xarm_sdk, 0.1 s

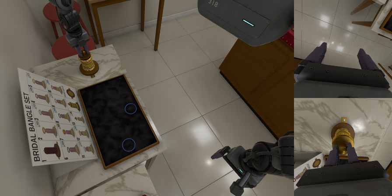R 419 -532 139, 0 0 -100, -100 4 0, 27. L 376 326 228, 3 -4 -100, -12 -99 3, 94. Base. Camera 643 169 829, -37 -33 -87, -73 68 5
right.set_servo_cartesian([419.2, -532.1, 139.1, 179.8, 0.2, -92.5])
right.set_gripper_position(245)
left.set_servo_cartesian([376.1, 326.2, 228.2, 178.2, -1.9, -6.9])
left.set_gripper_position(850)
base.move(0.0, 0.0, 0.0)

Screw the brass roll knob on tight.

right.set_servo_cartesian([419.5, -533.3, 139.2, 179.7, -0.2, -119.0])
right.set_gripper_position(174)
left.set_servo_cartesian([376.3, 325.8, 227.9, 178.2, -1.9, -6.9])
base.move(0.1, -0.1, 0.0)
